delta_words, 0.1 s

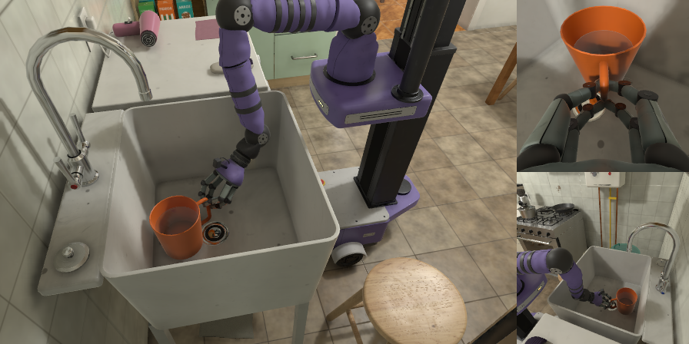R -168 824 665, -59 61 -53, -67 -1 74, 0, tips 19 -4 145, 18 10 144, -18 9 147, -18 -4 145. Camera 923, -2 72 69, 100 2 0

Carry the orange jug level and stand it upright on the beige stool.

R up 1 near 1 tipnear 1 tipleft 1t500531476i500461471m500453460r500541465
